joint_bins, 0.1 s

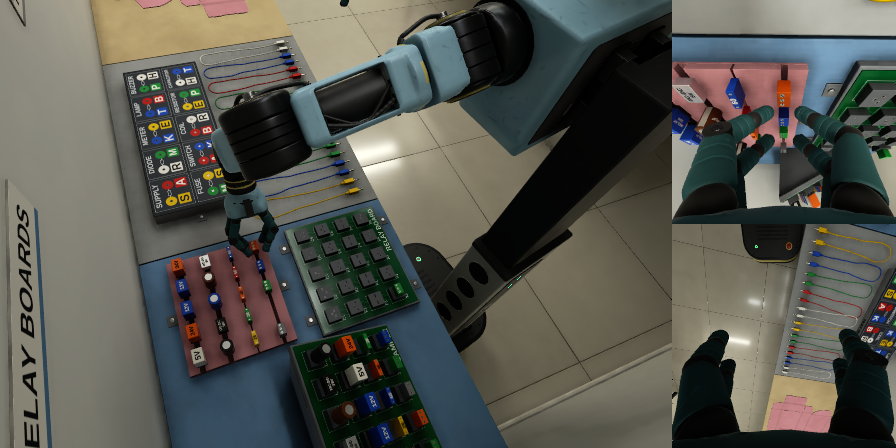R joints 96 -2 -84 70 94 -98 -17, 461 84 1183, 0 0 -100, 0 100 0, 112, tips 19 -66 131, 19 66 131, -19 66 131, -19 -66 131. L joints 36 85 -86 95 -100 71 -88, 195 507 864, -49 10 -87, -21 -98 0, 20, tips 18 18 131, 19 -18 131, -19 -19 131, -19 18 131. Torso joints 841. Base. Camera -223 670 1684, 39 -36 -85, -55 -83 10

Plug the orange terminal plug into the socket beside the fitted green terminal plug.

128 128 128 128 128 128 128 255 128 128 128 128 128 128 128 128 128 128 128 128 127 124 128 123 128 127 127 46 128 128 128 128 128 128 128 128 128 128 128 128 128 128 128 128
